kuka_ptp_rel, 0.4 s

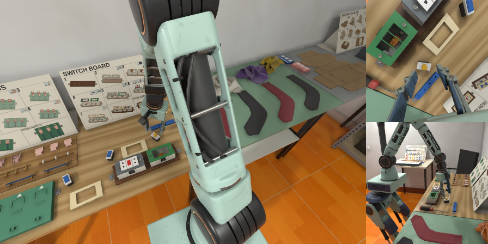R joints -10 27 -8 121 23 24 15, 486 49 85, 17 10 -98, 52 83 18, 56. Torso joints 334. Base. Camera -8 105 687, 60 -25 -76, -38 -93 0

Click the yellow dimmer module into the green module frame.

PTP_REL {A1 -10.67, A2 6.64, A3 -10.89, A4 -8.55, A5 -1.34, A6 12.20, A7 26.70}
